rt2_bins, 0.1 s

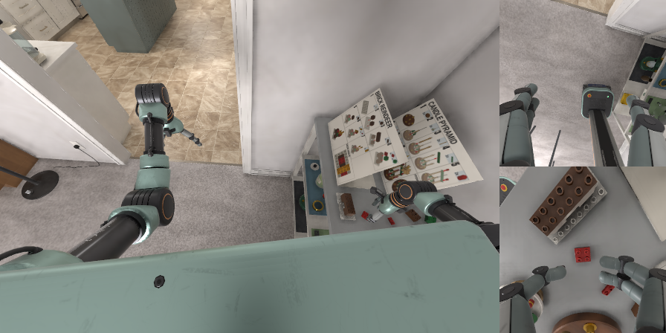R 275 -559 62, 0 0 -100, 65 -76 0, 42, tips 0 -30 129, 12 30 131, -12 29 130. L 577 227 247, 0 0 -100, 0 -100 0, 126, tips 0 75 145, 12 -74 147, -12 -74 147. Base. Camera 117 -8 832, 49 -5 -87, -10 -99 0

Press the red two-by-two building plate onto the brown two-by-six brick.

0 127 128 127 128 128 128 169 128 128 128 128 128 128 128 128 128 128 128 128 128 128 128 0 128 128 128 128 128 128 128 128 128 128 128 128
